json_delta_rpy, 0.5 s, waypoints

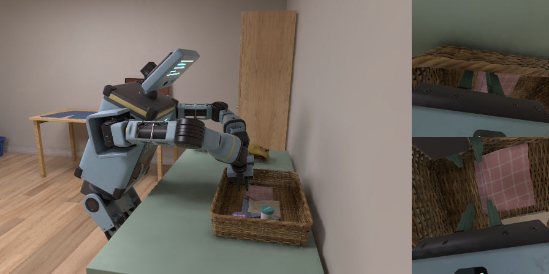R 553 -25 50, 13 37 -92, 99 0 14, 26. L 551 72 50, 15 -6 -99, 99 -2 15, 26. Base. Camera 621 -1301 622, -18 95 -25, 98 19 1

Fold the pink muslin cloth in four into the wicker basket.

{"right": {"position": {"x": -33.9, "y": 1.6, "z": 129.1}, "rotation": {"roll": -4.2, "pitch": -3.4, "yaw": -0.5}}, "left": {"position": {"x": -32.5, "y": 1.5, "z": 127.4}, "rotation": {"roll": -4.6, "pitch": -3.4, "yaw": -0.6}}}
